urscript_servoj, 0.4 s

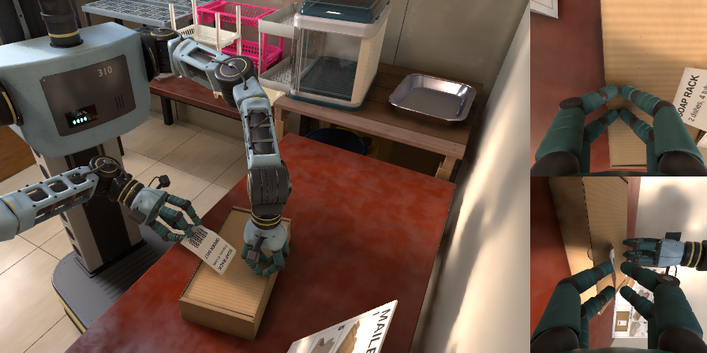R joints 76 36 -112 134 -5 -75 97, 433 -1 746, 82 38 -44, 40 18 90, 7, tips 18 -14 131, 19 10 130, -19 10 130, -19 -12 130. L joints 92 6 -112 49 106 -75 64, 589 71 696, 0 0 -100, -91 -42 0, 2, tips 19 9 131, 19 -9 130, -19 -9 130, -19 9 131. Torso joints 499. Base. Camera 943 -335 1352, -52 59 -61, 74 68 2
servoj([1.3328, 0.6206, -1.9483, 2.3390, -0.0906, -1.3091, 1.6873]) # right
rq_move(238) # right
set_thumb([0.018, -0.014, 0.131]) # right
set_index([0.019, 0.010, 0.130]) # right
set_middle([-0.019, 0.010, 0.130]) # right
set_ring([-0.019, -0.012, 0.130]) # right
servoj([1.6007, 0.1115, -1.9464, 0.8479, 1.8467, -1.3152, 1.1233]) # left
rq_move(251) # left
set_thumb([0.019, 0.009, 0.131]) # left
set_index([0.019, -0.009, 0.130]) # left
set_middle([-0.019, -0.009, 0.130]) # left
set_ring([-0.019, 0.009, 0.131]) # left
set_torso([0.499])
set_base([0.000, 0.000, 0.0000])

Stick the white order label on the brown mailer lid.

servoj([1.3321, 0.6146, -1.9449, 2.3287, -0.0853, -1.3043, 1.6866]) # right
rq_move(233) # right
set_index([0.019, 0.012, 0.131]) # right
set_middle([-0.019, 0.011, 0.130]) # right
set_ring([-0.019, -0.013, 0.131]) # right
servoj([1.5835, 0.1052, -1.9503, 0.8270, 1.8451, -1.3078, 1.1111]) # left
rq_move(229) # left
set_thumb([0.019, 0.011, 0.131]) # left
set_index([0.019, -0.017, 0.133]) # left
set_middle([-0.019, -0.017, 0.133]) # left
set_ring([-0.019, 0.011, 0.131]) # left
set_base([0.000, 0.000, 0.0001])
